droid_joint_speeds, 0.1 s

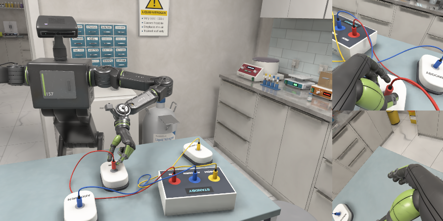R joints 103 55 -62 123 -104 91 -42, 468 -153 366, 43 69 -58, 66 -68 -32, 96, tips 15 -12 123, 21 106 124, 4 106 125, -13 107 122, -28 104 102. L joints 73 77 -90 123 22 -53 138, 519 310 90, 55 -47 -70, -65 -76 0, 13, tips 17 -28 124, 15 -67 125, 7 -45 66, -10 -42 59, -22 -42 53. Torso joints 407. Base. Camera 1367 416 608, -93 9 -35, 9 100 3

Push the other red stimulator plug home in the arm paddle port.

[0.00, 0.00, 0.00, 0.00, 0.00, 0.00, 0.00, 0.00, 0.000, 0.000, 0.000, 0.000, 0.000, 0.000, 0.000, 0.000, 0.000, 0.000, 0.000, 0.000, 0.000, 0.000, 0.000, 0.03, 0.01, 0.03, 0.02, 0.06, -0.02, -0.04, 0.87, 0.000, 0.000, 0.000, 0.000, 0.000, 0.000, 0.000, -0.008, -0.014, 0.000, 0.000, 0.000, 0.000, 0.000, 0.000, 0.000, 0.000, 0.000, 0.00]
